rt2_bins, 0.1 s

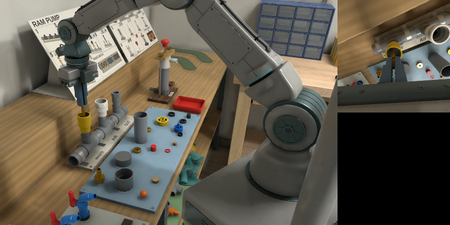R 631 232 989, -1 0 -100, 25 -97 0, 4. Base. Camera -204 589 1433, 67 -57 -48, -64 -77 4

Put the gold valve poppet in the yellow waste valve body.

0 128 128 124 128 128 128 255 128 128 128
